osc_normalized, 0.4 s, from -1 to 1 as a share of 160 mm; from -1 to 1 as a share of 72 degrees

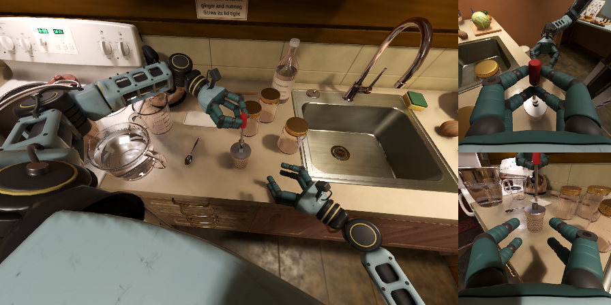R 383 9 108, 34 92 -18, 94 -35 0, 44, tips 18 -30 131, 19 30 131, -19 30 131, -19 -30 131. L 443 164 207, -16 -93 -34, -99 17 0, 12, tips 19 14 129, 19 -14 130, -19 -5 126, -19 5 127. Base. Head 27 56. Camera 116 33 577, 49 25 -83, 45 -89 0

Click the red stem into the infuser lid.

[0.000, 0.000, 0.000, 0.000, 0.000, 0.000, 0.21, 0.000, 0.000, 0.000, 0.000, 0.000, 0.000, 0.000, 0.000, 0.000, 0.000, 0.000, 0.000, -0.020, -0.010, 0.002, 0.000, 0.000, 0.000, 1.00, 0.000, 0.000, 0.000, 0.000, 0.000, 0.000, 0.000, 0.000, 0.000, 0.000, 0.000, 0.000, 0.000, 0.000, 0.000, 0.000, 0.000]
